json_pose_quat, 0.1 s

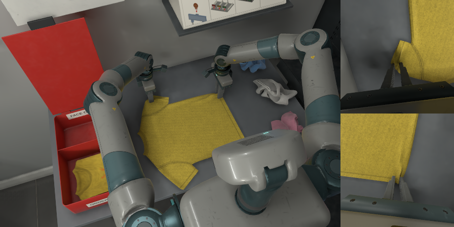R 668 -228 14, 0 -1 -100, 100 0 0, 16. L 757 93 14, 0 -1 -100, -100 -1 0, 17. Base. Camera -77 187 1126, 54 -12 -83, -30 -95 -6
{"right": {"position": [0.668, -0.228, 0.014], "rotation": [0.002, 0.707, 0.707, -0.003], "gripper": 0.016}, "left": {"position": [0.757, 0.093, 0.014], "rotation": [0.001, 0.710, -0.704, 0.004], "gripper": 0.017}, "base": [0.000, 0.000, 0.000]}

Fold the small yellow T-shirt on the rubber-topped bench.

{"right": {"position": [0.664, -0.229, 0.010], "rotation": [0.000, 0.706, 0.708, -0.004], "gripper": 0.010}, "left": {"position": [0.753, 0.094, 0.010], "rotation": [-0.001, 0.710, -0.704, 0.001], "gripper": 0.011}, "base": [0.000, 0.000, -0.001]}
